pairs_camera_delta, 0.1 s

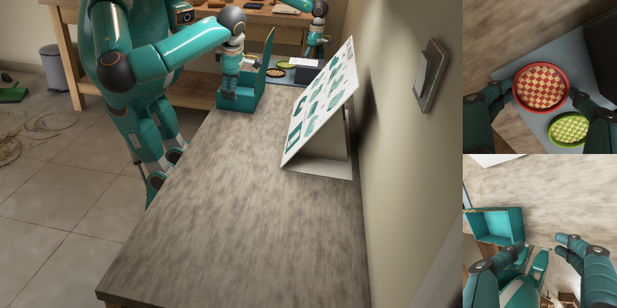R 5 -197 1058, 2 54 84, -24 82 -53, 47, tips 0 -33 145, 12 31 146, -12 32 147. L 358 -403 1589, -2 82 57, -68 40 -61, 85, tips 0 53 146, 12 -49 146, -12 -49 146. Base. Camera 1383, 2 -82 -57

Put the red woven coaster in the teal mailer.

R: position x=+0 y=+0 z=+0 grip=+1 thumb thumb_x=+0 thumb_y=+0 thumb_z=+0 index index_x=+0 index_y=+0 index_z=+0 middle middle_x=+0 middle_y=+0 middle_z=+0 | L: position x=-1 y=+2 z=+1 rotation rx=-0.1 ry=-0.1 rz=+0.2 grip=-16 thumb thumb_x=+0 thumb_y=-9 thumb_z=+0 index index_x=+0 index_y=+9 index_z=+0 middle middle_x=+0 middle_y=+8 middle_z=+0 | base forward=+0 left=+0 turn_left=+0.0
